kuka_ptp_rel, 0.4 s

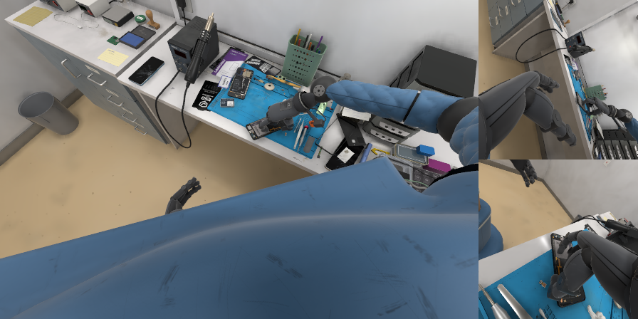R joints 43 53 -68 90 90 -42 -51, 447 -246 764, 0 0 -100, 34 94 0, 29, tips 17 15 108, 27 78 109, 6 44 75, -13 40 67. L joints -21 33 -40 100 20 21 99, 266 69 787, 24 -97 8, -91 -19 37, 96, tips 17 13 122, 29 -106 123, 6 -107 125, -18 -107 121. Torso joints 391. Head -15 66. Camera 104 -16 1371, 39 -10 -91, -26 -97 0

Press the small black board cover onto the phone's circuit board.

R: PTP_REL {A1 -0.40, A2 -0.56, A3 -0.04, A4 -0.92, A5 0.12, A6 0.35, A7 -0.74}
R: GRIP(29.6)
